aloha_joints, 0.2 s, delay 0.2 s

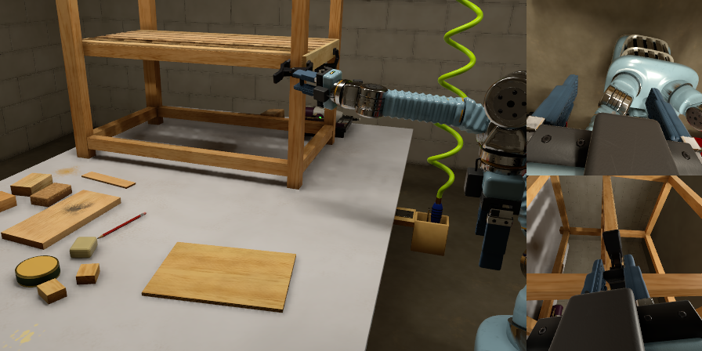R joints -11 21 0 67 -113 31 -16, 734 -326 366, 93 -36 10, 1 28 96, 27. L joints -11 -13 13 85 -17 115 17, 279 248 251, 0 0 -100, 0 -100 0, 94. Torso joints 246. Camera 391 989 623, 30 -88 -37, -95 -32 1
[-0.197, -0.231, 0.227, 1.480, -0.296, 2.013, 0.304, 1.00, -0.187, 0.370, -0.003, 1.173, -1.965, 0.536, -0.274, 0.29, 0.246]

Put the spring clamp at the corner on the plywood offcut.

[-0.198, -0.227, 0.230, 1.477, -0.297, 2.014, 0.308, 1.00, -0.253, 0.365, 0.019, 1.230, -1.989, 0.610, -0.259, 0.00, 0.246]
